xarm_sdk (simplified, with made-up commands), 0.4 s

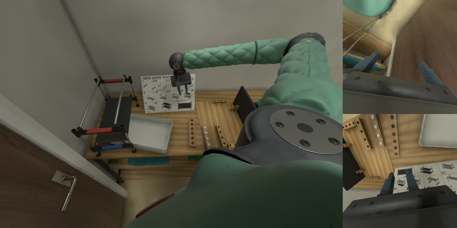R 570 -504 1107, -11 -18 -98, 54 81 -21, 30. L 155 298 697, 49 -6 -87, 21 98 5, 110. Base. Head -38 50. Camera 114 -51 1654, 51 -40 -77, -62 -79 0
right.set_servo_cartesian([569.5, -503.8, 1106.8, -168.0, 0.2, 146.3])
right.set_gripper_position(235)
left.set_servo_cartesian([154.9, 298.1, 697.0, 176.7, 29.3, 166.3])
left.set_gripper_position(850)
base.move(0.0, 0.0, 0.0)
head.move(-38.2, 49.8)

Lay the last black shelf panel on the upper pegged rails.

right.set_servo_cartesian([508.5, -581.4, 1094.2, -170.0, -0.2, 145.8])
left.set_servo_cartesian([154.9, 298.0, 697.0, 176.7, 29.3, 166.3])
base.move(0.0, -0.1, 0.0)
head.move(-38.1, 49.8)
